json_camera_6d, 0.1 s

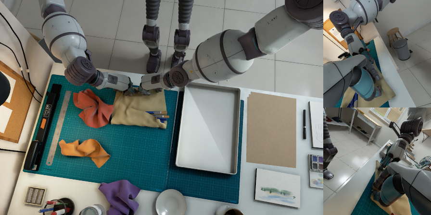R -177 -79 1083, 1 29 96, 100 7 -3, 8, tips 23 47 150, 30 74 153, 6 77 153. L -41 -80 1083, -3 29 96, 100 1 3, 19, tips 21 -37 153, 30 -78 155, 6 -76 154. Base. Camera 1038, 1 -29 -96
{"right": {"position": [-0.177, -0.079, 1.083], "rotation": [0.078, -0.953, 0.293, 0.997, 0.071, -0.034], "gripper": 0.008, "thumb": [0.023, 0.047, 0.150], "index": [0.030, 0.074, 0.153], "middle": [0.006, 0.077, 0.153]}, "left": {"position": [-0.041, -0.080, 1.083], "rotation": [0.003, -0.956, 0.294, 1.000, 0.011, 0.028], "gripper": 0.019, "thumb": [0.021, -0.037, 0.153], "index": [0.030, -0.078, 0.155], "middle": [0.006, -0.076, 0.154]}, "base": [0.000, 0.000, 0.000]}

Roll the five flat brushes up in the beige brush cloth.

{"right": {"position": [-0.176, -0.079, 1.083], "rotation": [0.078, -0.953, 0.292, 0.997, 0.066, -0.051], "gripper": 0.006, "thumb": [0.023, 0.049, 0.150], "index": [0.030, 0.073, 0.152], "middle": [0.006, 0.077, 0.152]}, "left": {"position": [-0.042, -0.080, 1.083], "rotation": [0.003, -0.956, 0.294, 0.999, 0.015, 0.039], "gripper": 0.013, "thumb": [0.022, -0.039, 0.153], "index": [0.030, -0.072, 0.155], "middle": [0.006, -0.072, 0.154]}, "base": [0.000, 0.000, 0.000]}
